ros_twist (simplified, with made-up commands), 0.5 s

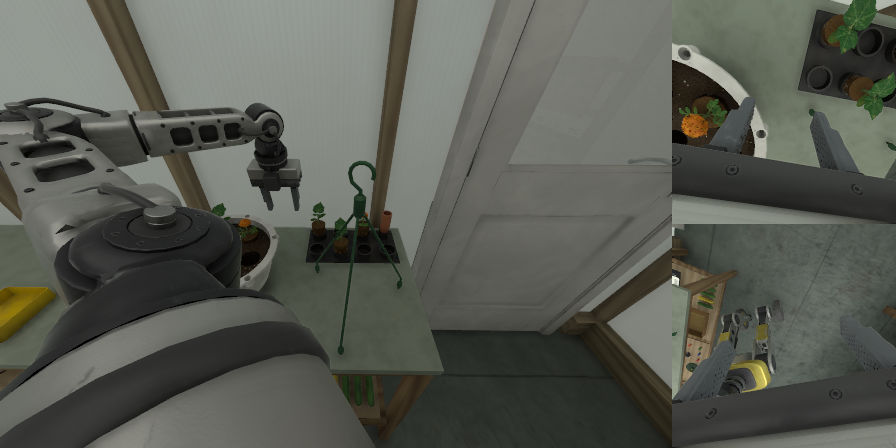R 348 -316 1317, 0 0 -100, 0 -100 0, 110. L 259 551 1004, 8 8 -99, 79 -61 1, 59. Base. Head 55 38. Camera 89 71 1326, 45 64 -62, 82 -57 0

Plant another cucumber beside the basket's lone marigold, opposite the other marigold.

right_twist: {linear: {x: 0.000, y: 0.000, z: 0.000}, angular: {x: 0.00, y: 0.00, z: 0.00}}
right_gripper: {position: 0.110}
left_twist: {linear: {x: 0.217, y: 0.070, z: -0.064}, angular: {x: 0.53, y: -0.44, z: -0.26}}
left_gripper: {position: 0.059}
cmd_vel: {linear: {x: 0.000, y: 0.000}, angular: {z: 0.000}}
head: {pan: 0.00, tilt: 0.00}
